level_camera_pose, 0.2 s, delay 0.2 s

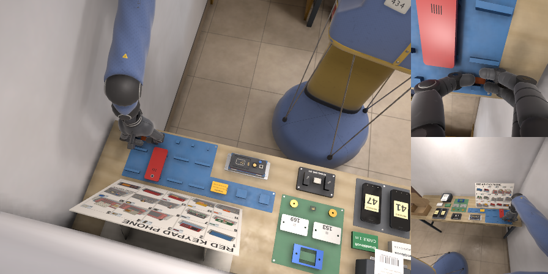R -245 1010 409, -2 100 1, -99 -2 16, 11, tips 0 -20 158, 15 8 159, -15 20 161. Base. Camera 1012, -2 92 38, 100 3 0
R439752352498600501401498516011t500500500i500500500m500500500 B500500500

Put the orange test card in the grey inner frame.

R444743351491600496402492516000t500503499m500497499
